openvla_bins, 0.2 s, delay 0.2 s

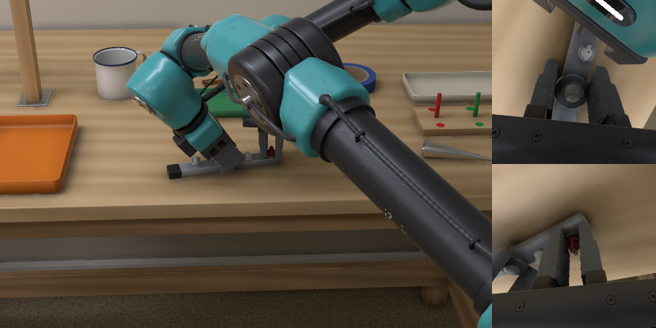R 44 -30 1416, 0 86 52, 100 4 -7, 14. L -30 -17 1405, 57 56 60, 36 49 -79, 33. Camera 746, 0 -85 -52

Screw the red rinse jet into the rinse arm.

128 127 128 129 131 129 66 128 128 128 128 128 128 0
